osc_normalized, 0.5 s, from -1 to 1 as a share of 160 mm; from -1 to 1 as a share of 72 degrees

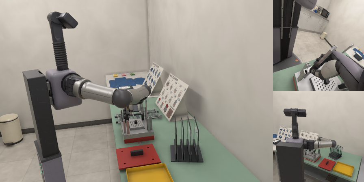R 360 -153 951, -31 -5 -95, -18 98 0, 11, tips 12 28 104, 20 51 105, 5 51 105, -8 36 47. Base. Camera -232 -1300 1503, 48 83 -29, 85 -52 -6

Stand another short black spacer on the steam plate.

[0.001, 0.003, -0.299, 0.000, 0.000, 0.000, 1.00, 0.000, 0.000, 0.000, 0.000, 0.000, 0.000, 0.000, 0.000, 0.000, 0.000, 0.000, 0.000, 0.000, 0.000, 0.000]
